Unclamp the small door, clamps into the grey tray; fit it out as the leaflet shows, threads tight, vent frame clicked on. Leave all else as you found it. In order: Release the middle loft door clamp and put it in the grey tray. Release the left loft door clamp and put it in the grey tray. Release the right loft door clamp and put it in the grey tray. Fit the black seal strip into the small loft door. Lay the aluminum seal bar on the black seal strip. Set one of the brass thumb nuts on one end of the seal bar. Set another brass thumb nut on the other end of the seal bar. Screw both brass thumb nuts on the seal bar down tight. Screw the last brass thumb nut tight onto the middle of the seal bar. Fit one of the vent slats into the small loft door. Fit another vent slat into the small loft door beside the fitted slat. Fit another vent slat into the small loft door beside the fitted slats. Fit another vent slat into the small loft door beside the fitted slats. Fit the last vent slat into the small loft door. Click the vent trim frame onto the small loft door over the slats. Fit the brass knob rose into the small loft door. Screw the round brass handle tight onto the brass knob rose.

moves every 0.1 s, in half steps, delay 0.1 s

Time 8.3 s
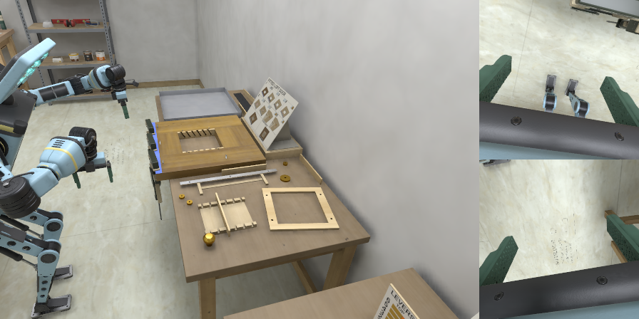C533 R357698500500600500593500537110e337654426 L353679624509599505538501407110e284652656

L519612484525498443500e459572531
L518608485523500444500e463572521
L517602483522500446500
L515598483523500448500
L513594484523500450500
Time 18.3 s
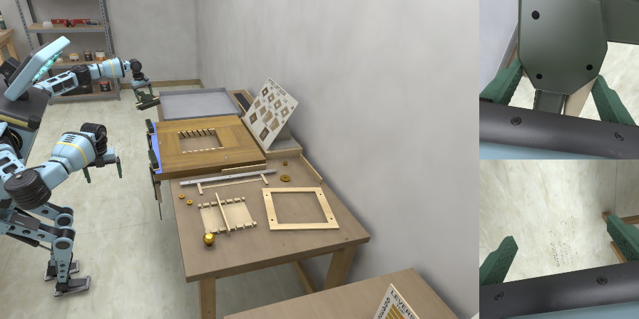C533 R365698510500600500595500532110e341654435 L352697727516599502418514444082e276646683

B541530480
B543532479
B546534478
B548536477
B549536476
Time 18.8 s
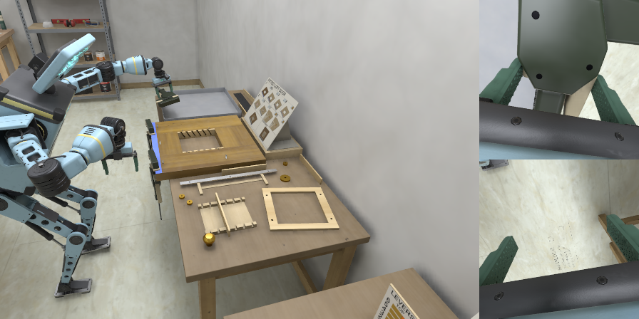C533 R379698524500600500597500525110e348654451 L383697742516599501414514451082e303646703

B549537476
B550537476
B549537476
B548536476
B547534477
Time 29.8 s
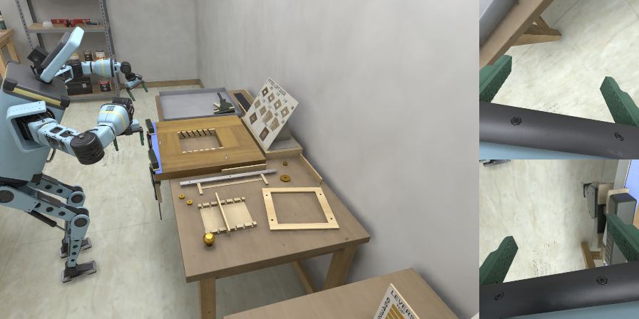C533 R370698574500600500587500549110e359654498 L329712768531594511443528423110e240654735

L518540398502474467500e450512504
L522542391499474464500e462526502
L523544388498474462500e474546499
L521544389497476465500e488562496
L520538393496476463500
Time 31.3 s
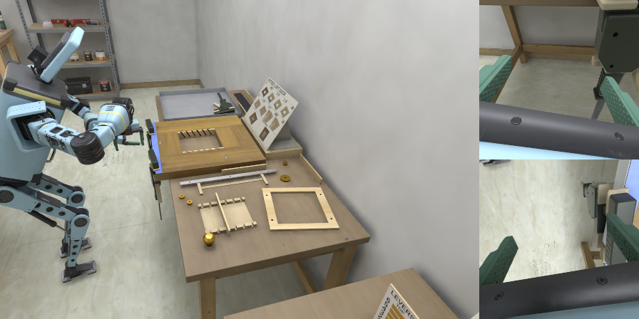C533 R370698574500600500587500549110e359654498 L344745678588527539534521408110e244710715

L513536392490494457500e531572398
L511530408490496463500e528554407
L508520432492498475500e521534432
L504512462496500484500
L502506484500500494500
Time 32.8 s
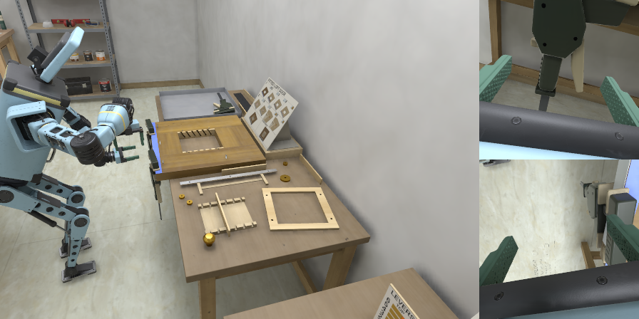C533 R370698574500600500587500549110e359654498 L347753653591500542542500409110e253728688

L533498517500502500500
L548498524500504500500
L556498527500504500500e530482510
L551498525
L542498520498502501500
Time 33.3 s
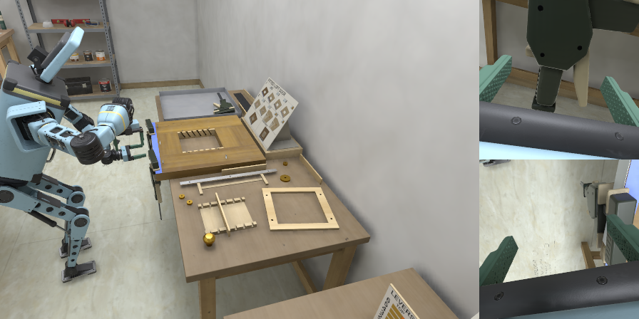C533 R370698574500600500587500549110e359654498 L359753658592500540540500408110e257725689

L536500516
L534500517
L534500515
L528498511
L516500507
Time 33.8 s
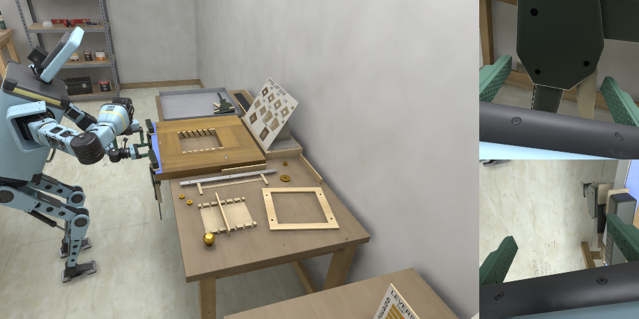C533 R370698574500600500587500549110e359654498 L368753663592500539539500408110e263723688

hold
hold
L499498498500500500460
L500500500500500500460
L500500500500500500460
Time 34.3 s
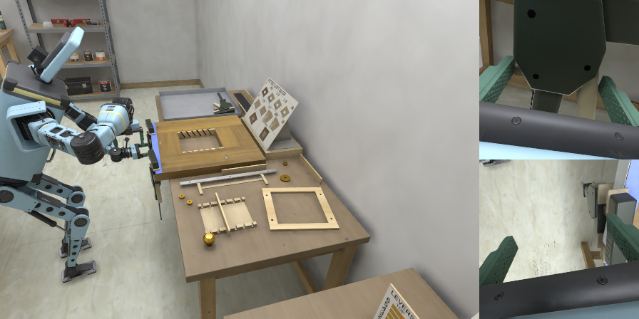C533 R370698574500600500587500549110e359654498 L370753663592500539539500408097e264723688

L500500500500500500490
L499496498499500498460
L500496500500500500490
L500498500500500500490
L500498500499500498490
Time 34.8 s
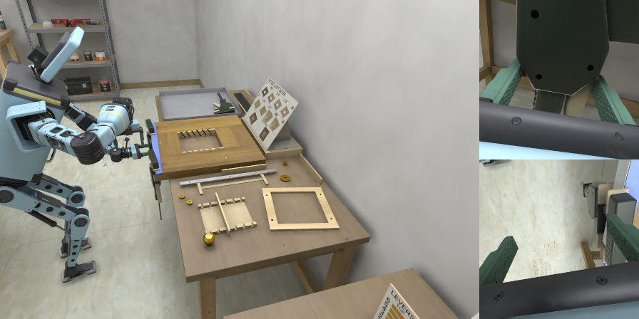C533 R370698574500600500587500549110e359654498 L369753663592501540540500408082e264723688

L500498500499500498490
L499498498
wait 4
L499504498e504496500
L495508498
L482508492
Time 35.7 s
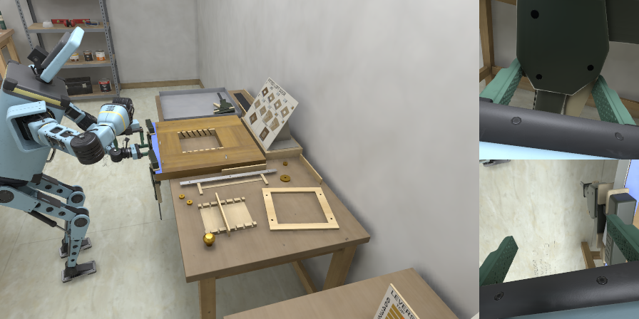C533 R370698574500600500587500549110e359654498 L370753663592500539539500408082e265722687

L466504485
L454500481
L447498480
L435498476e465510514
L425492480503502501500e459506522
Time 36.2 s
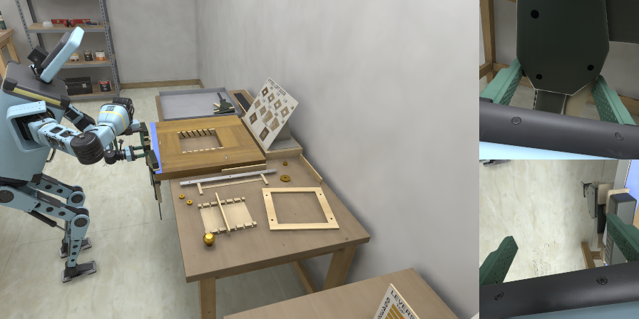C533 R370698574500600500587500549110e359654498 L360755659592501540540500408082e259725688

L425478510507502508500e449492546
L430468551510500515500e443474574
L442460587511500522500e440452592
L451454605510502526500e441434601
L456450612507504529500e441416601
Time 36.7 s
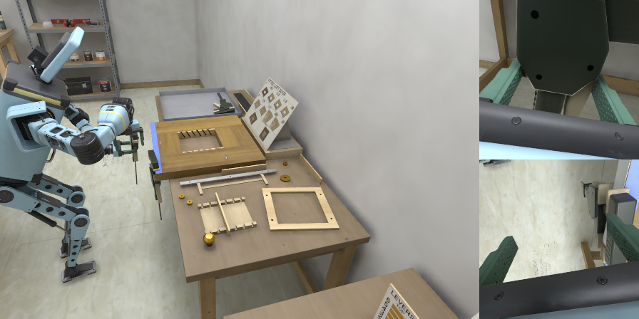C533 R370698574500600500587500549110e359654498 L340750667592510539538511408082e244720704

L454454608503504535500e437406591
L455456610498504539500e435394581
L452460607493504542500e433386571
L453462598490504540500e438388555
L458464590488504541500e442398538
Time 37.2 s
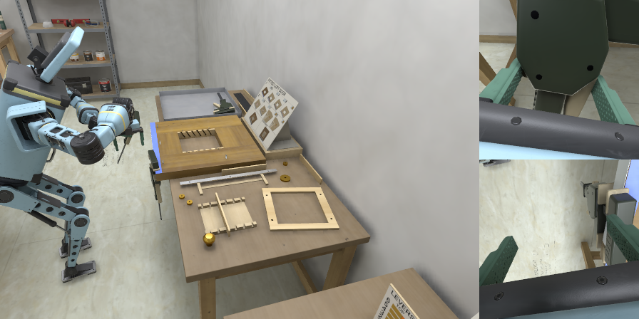C533 R370698574500600500587500549110e359654498 L327739696583544534526524406082e227693728

L460468584487504539500e447410523
L460468578486504536500e455424511
L461470575488504535500e460436507
L460470578488506535500e467448502
L459470581486506536500e477458501
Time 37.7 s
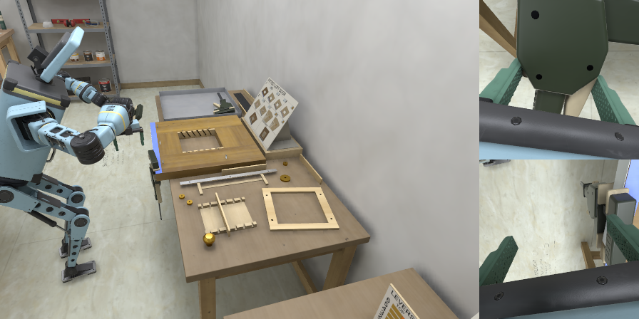C533 R370698574500600500587500549110e359654498 L316732719560577524511521403082e214670734

L456466584489506537500
L450462593489510537500
L447458600489514537500
L445456605492518529500
L445456607496522523500
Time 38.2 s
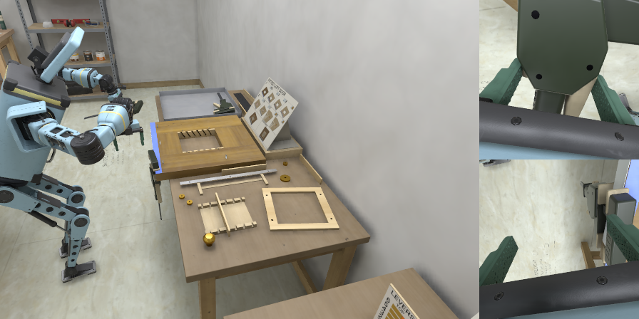C533 R370698574500600500587500549110e359654498 L303723743528595510494512401082e210661735

L444454608500524515500
L447454607502526510500
L445456607504530505500e503488501
L447456607505534502500e510486503
L447454607507536502500e516486502
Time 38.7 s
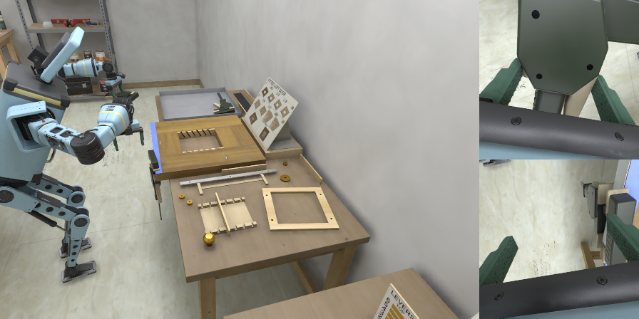C533 R370698574500600500587500549110e359654498 L288712772515599503466508406082e211659735

L450454603506536500500e527488502
L453458594506534500500e536488503
L457464583506532500500e547484505
L468472566504526500500
L478478547504518500500
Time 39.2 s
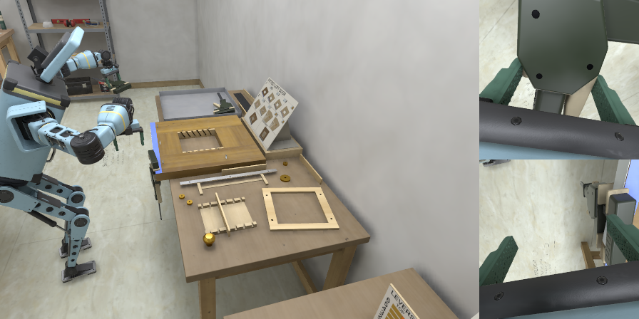C533 R370698574500600500587500549110e359654498 L275701799516599504436513424082e220655736

L489486526503510501500
L495492509
hold
hold
hold
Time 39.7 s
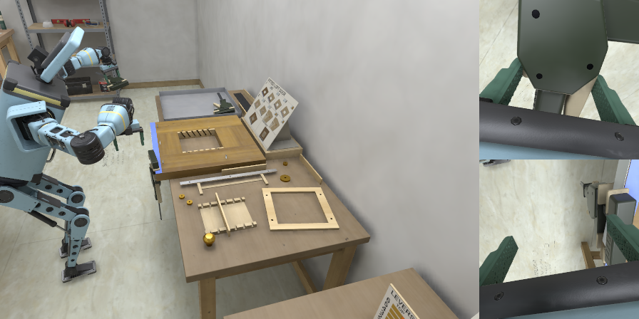C533 R370698574500600500587500549110e359654498 L272698806515599505429514431082e227653736

hold
L500496496497500497500
L500496494
hold
hold
hold
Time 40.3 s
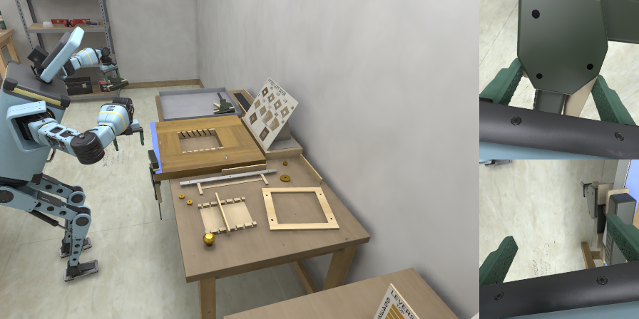C533 R370698574500600500587500549110e359654498 L272698806515599504429514430082e226653736

B504498496
B513494486
B524488473
B534482460
B542476450
L505494496 B548472443
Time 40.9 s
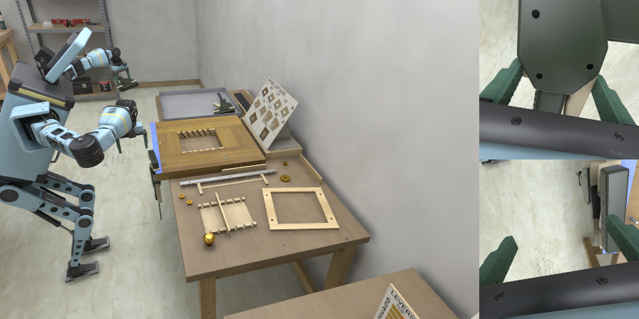C533 R378698565500600500591500542110e363654490 L298698804516599502425514436082e248653737

B553470438
B555469435
B554469436
B551470439
B547473444
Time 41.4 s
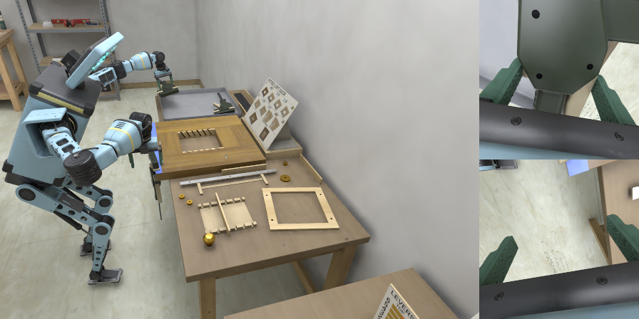C533 R403698532500600500598500520110e369654463 L380699783516599499412513455082e315653730

B540477452
B532483462
B522489474
B511494487
hold
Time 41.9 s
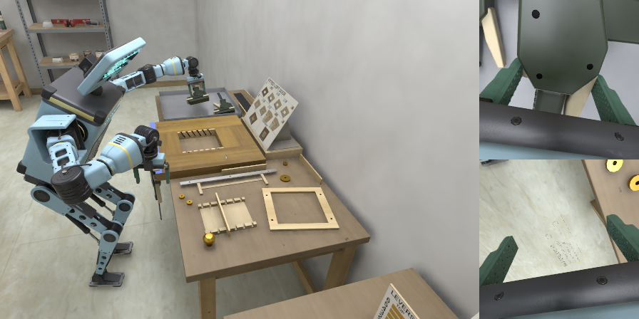C533 R414698505500600500600500503110e369654443 L434698756515599496405513471082e361653715

hold
hold
hold
hold
hold
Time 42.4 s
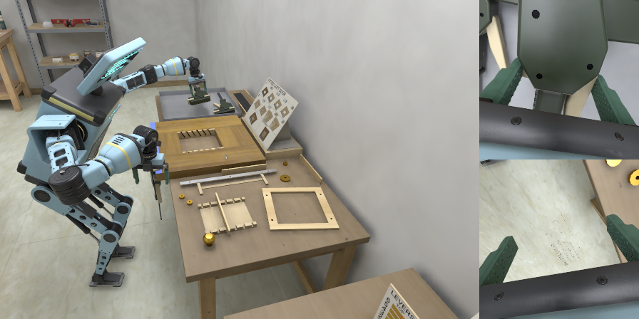C533 R414698504500600500600500503110e369654442 L434698755515599496405514471082e362653715

hold
hold
L499498498
L503512497
L505530496
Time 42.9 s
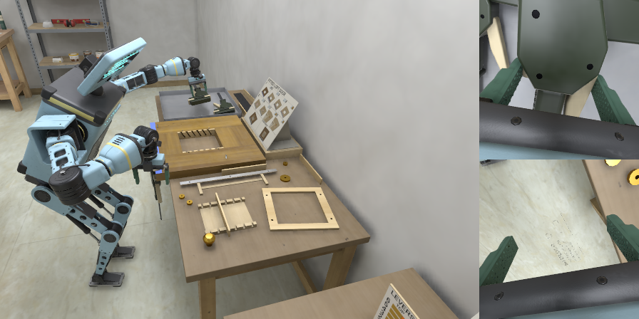C533 R414698504500600500600500503110e369654442 L435699755516599496405514471082e362653714

L508552493
L512562491
L508556493
L505542496499502498500
L501532497
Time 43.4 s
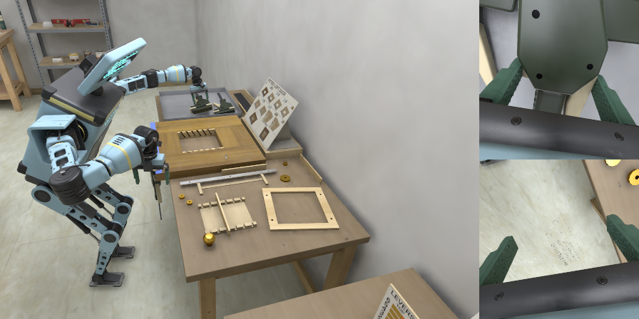C533 R414698504500600500600500503110e369654442 L437714754515599496405514471082e363659714

L499524498
L497512499
hold
hold
L499494498
L499496498498500501500
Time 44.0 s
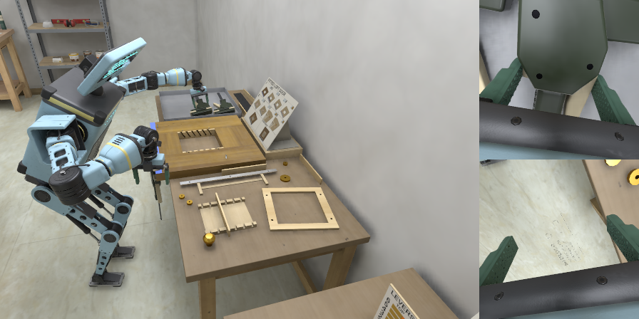C533 R414698504500600500600500503110e369654442 L437719754516599496405514472082e363662714

hold
L499498496
L499500496
L497504499
L499506498
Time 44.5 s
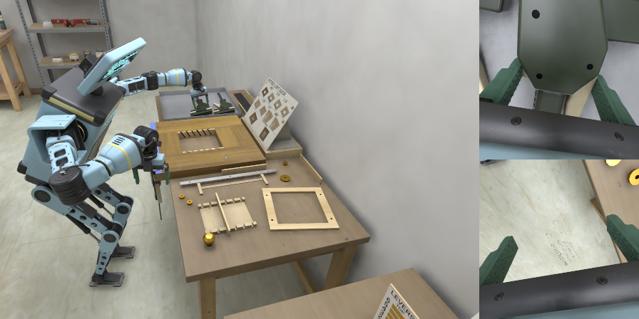C533 R414698504500600500600500503110e369654442 L437720753515599497405514472082e363662714

L499506498
L499504498
L497504499
L499506498
L499508498
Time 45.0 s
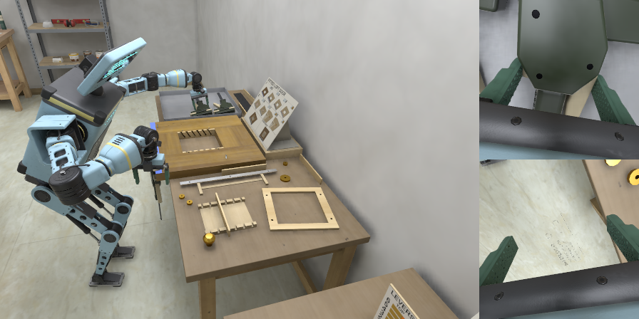C533 R414698504500600500600500503110e369654442 L437723753516599496405514472082e364663713

L499496498
hold
hold
hold
hold
hold
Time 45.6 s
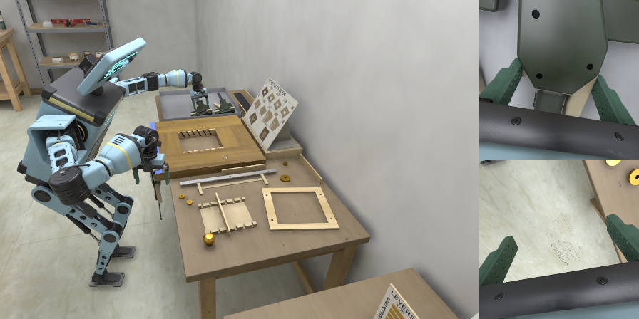C533 R414698504500600500600500503110e369654442 L437723753516599496405514472082e364663713

L499500498500500500518
hold
hold
hold
L500494500
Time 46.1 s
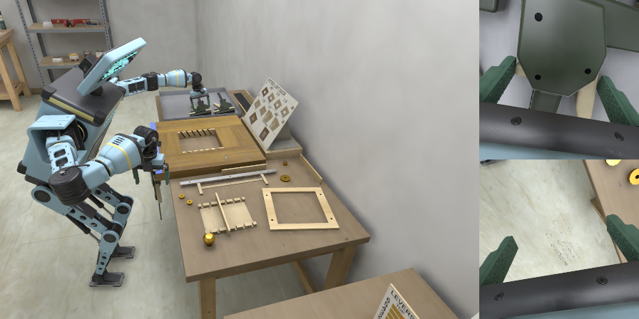C533 R414698504500600500600500503110e369654442 L437723753516599497405514472100e363663714

L500476500
L497456499
L497438499
L500434500
L502446499
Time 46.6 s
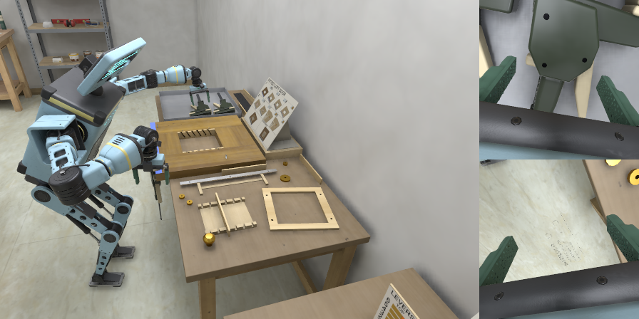C533 R414698504500600500600500503110e369654442 L437712753516599497405514472100e362660714

L500466500
L500486500
hold
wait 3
L501500502
hold
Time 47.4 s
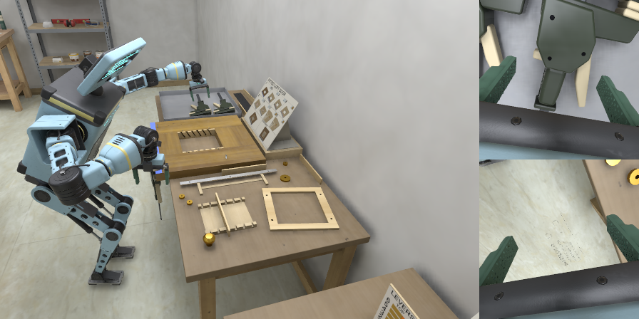C533 R414698504500600500600500503110e369654442 L437706753516599497405514472100e363657714

hold
hold
B499499501
B493496504
B483490510
B472483516
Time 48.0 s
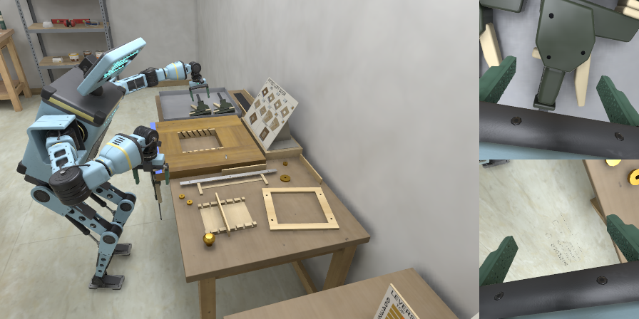C533 R414698504500600500600500503110e369654441 L436706754515599497405514471100e362657713

B464477520
L497494497500500500500 B457472524
B451469528
B448467531
B446465532
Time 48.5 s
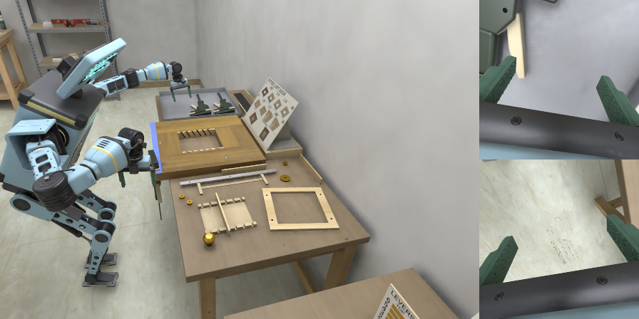C533 R399698499500600500599500511110e360654433 L401706749515599498408513464100e331657703

B446465531
B447467530
B451469528
B457472525
B464477521
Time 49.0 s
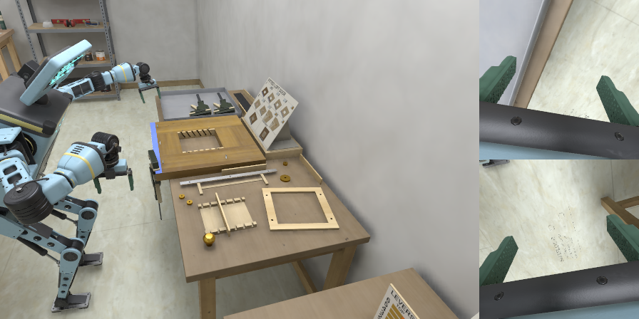C533 R379698489500600500597500523110e349654420 L352705738516599500413514453100e289657685

B472482517
B481488511
B491495505
hold
hold
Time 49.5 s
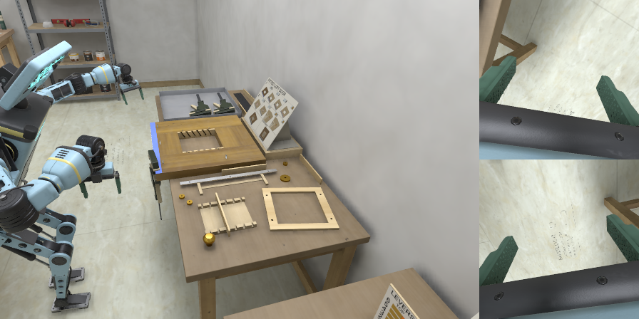C533 R371698484500600500596500528110e344654413 L330705731516599501415514449100e270657674

hold
hold
hold
hold
hold
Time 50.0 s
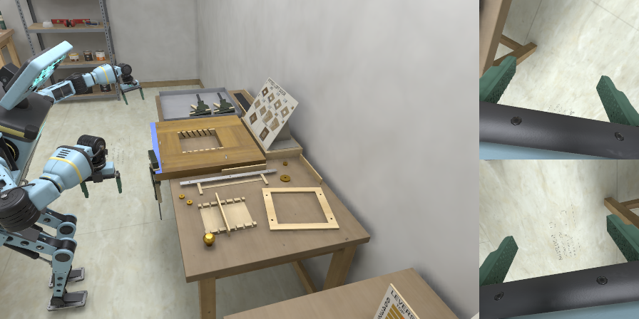C533 R371698484500600500596500528110e344654413 L330705732516599500415514449100e270657674

hold
L503506481498492501510
L509514458495480504500
L515522428494468507500
L520528404492458507500
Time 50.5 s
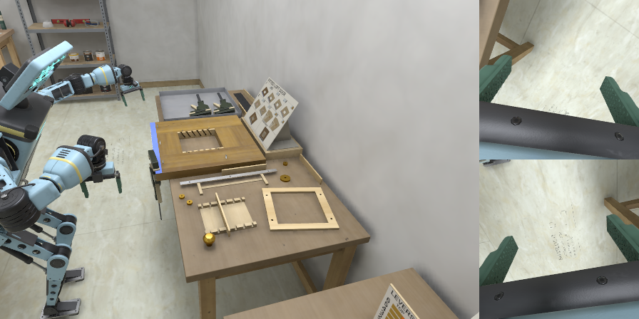C533 R371698485500600500596500528110e344654413 L331707727514599500419512443110e266658675

L522534391491454504500
L525536387492454501500
L526538387492456497500
L528538386495458493500e479502502
L529536388496460491500
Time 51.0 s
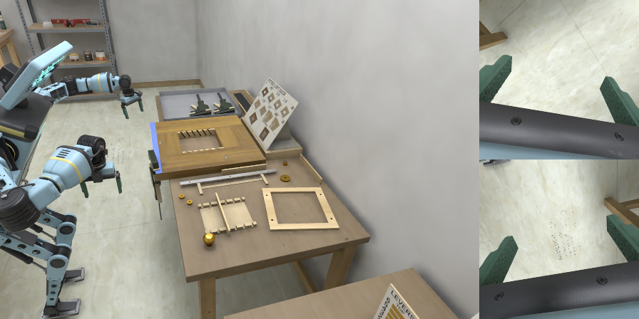C533 R371698485500600500596500528110e344654413 L338716698513599499449506414110e256662676

L531534387497462486500
L531538387498464484500
L530536390499464481500
L532536389499466477500
L532536389499468475500
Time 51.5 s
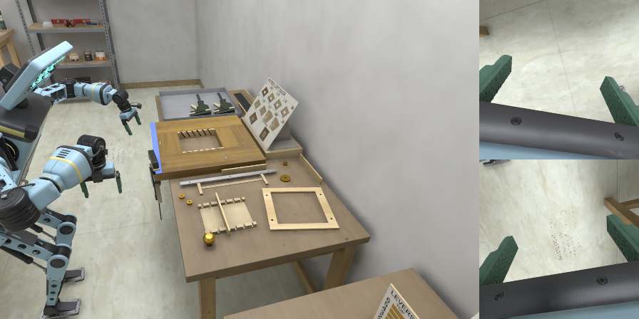C533 R371698485500600500596500528110e344654413 L345726668525597505483510402110e255664676

L532536389500470472500e536526492
L534534390501472470500
L534534390500476468500
L532534391502478467500
L532532391502478463500
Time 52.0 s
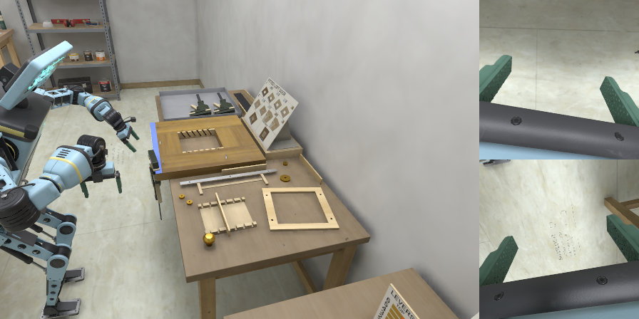C533 R371698485500600500596500528110e344654413 L354736637548587515513510401110e266674673

L532532391502480461500e568580450
L533530393503484458500e569586434
L535528392507486457500e566592421
L532530391508488456500e560594406
L532528391511490453500e552588396
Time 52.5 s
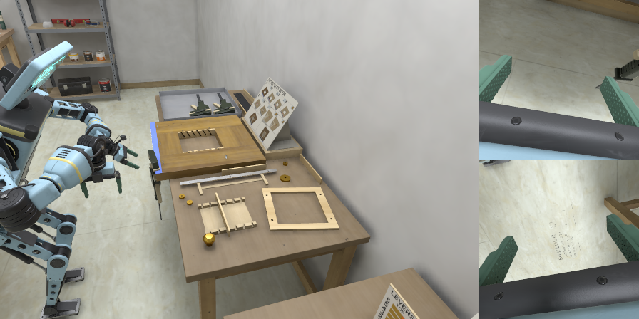C533 R371698485500600500596500528110e344654413 L363744607572564527533504406110e284697658

L530526391514492449500e545580386
L530524390517494450500e540570377
L527522395520496451500e534558373
L524520402522498453500e526544374
L516514427520500464500e516528399
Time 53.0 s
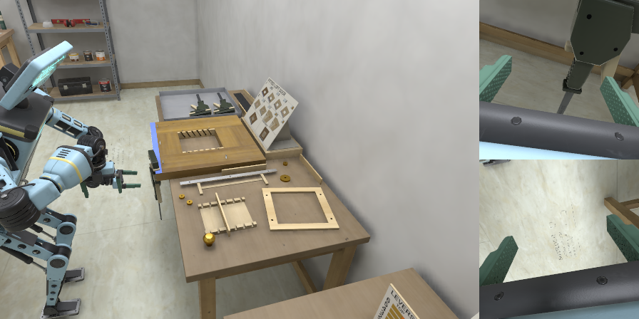C533 R371698485500600500596500528110e344654413 L371751577589522539540498408110e297717626

L510508453513500478500e510516432
L505506481506500489500
L502504495
hold
hold
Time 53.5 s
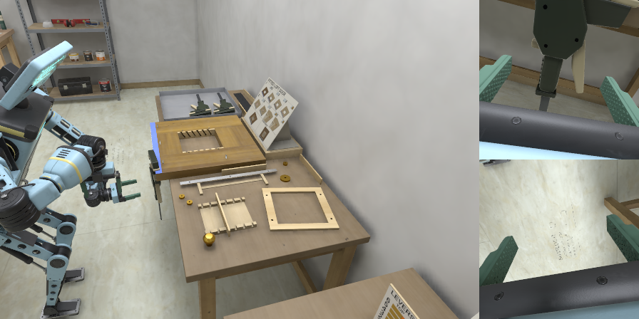C533 R371698485500600500596500528110e344654413 L373753565591500541541500409110e299722609

L516500509
L534498517
L549498522
L556500523501502502500
L551500521e520482503
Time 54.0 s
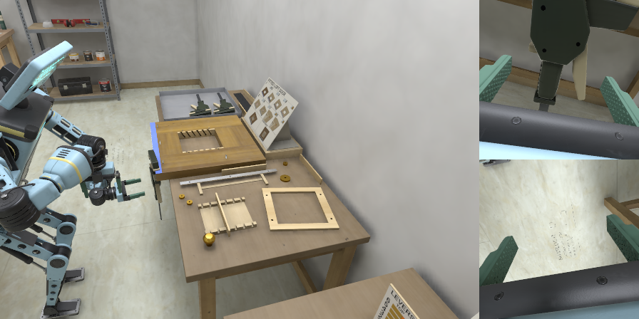C533 R371698485500600500596500528110e344654413 L380753568591500540540500409110e301720610

L540500519
L536498516
L534500517
L534500515
L529500512
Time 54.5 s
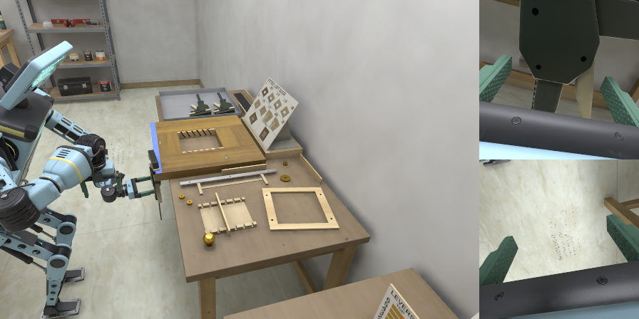C533 R371698485500600500596500528110e344654413 L392753573592500540540501408110e305717610

hold
L503500501
L500500500
L500500500500500500460
L500500500500500500460
L500500500500500500460
hold
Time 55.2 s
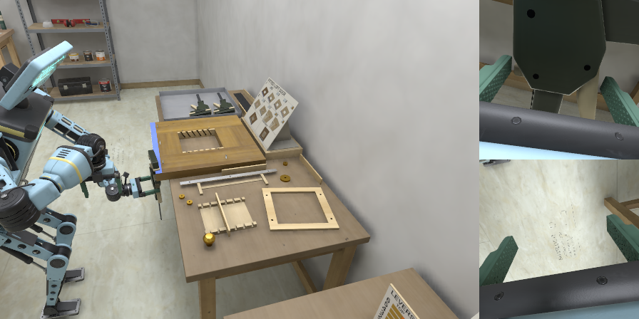C533 R371698485500600500596500528110e344654413 L395753574592500540540501408110e306716609

hold
L500500500500500500460
L500500500500500500490
L499496498499500498490
L499496498499500498490
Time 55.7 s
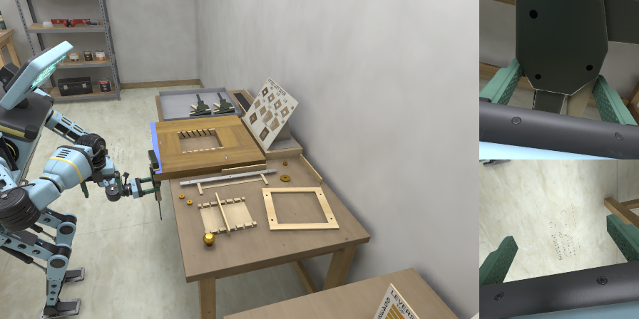C533 R371698485500600500596500528110e344654413 L395753575592500539539501408085e306716609

L500498500500500500490
L500498500500500500490
L500498500499500498490
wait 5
L499498498
hold
hold
L499502498
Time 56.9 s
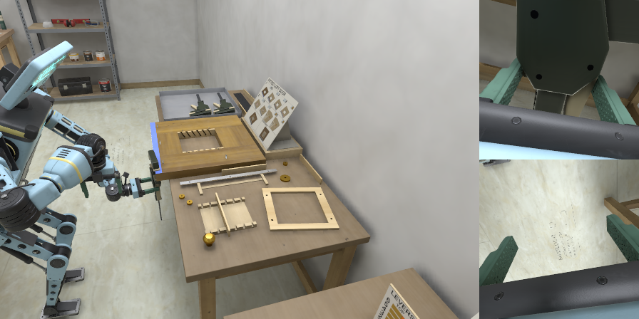C533 R371698485500600500596500528110e344654413 L395753575592500540540501408082e306716609

L495508498
L481508490
L466502485e493506503
L453498480e490508506
L446498478e486512508
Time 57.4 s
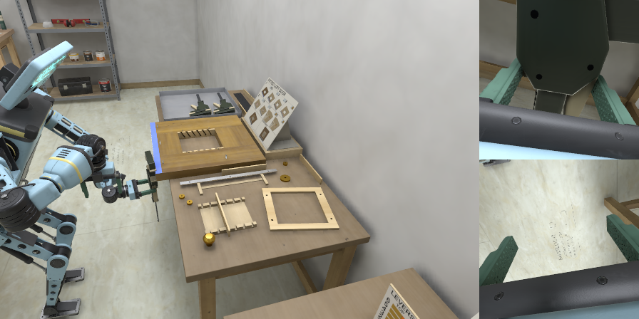C533 R371698485500600500596500528110e344654413 L390754572592500540540500408081e304717609

L434498474501500502500e480514510
L425492480502500506500e478512520
L428476513510502513500e480498557
L437466553515506526500e480478598
L449454584518508534500e481454621
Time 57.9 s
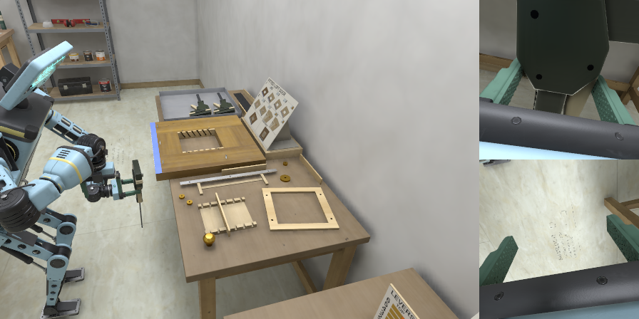C533 R371698484500600500596500528110e344654413 L371752571592508538537509408082e299720616

L456446601519508538500e477438627
L461442608520510540500e469424628
L461442608520512540500e459414621
L461444608519514538500e448404615
L459444609517516538500e435394607
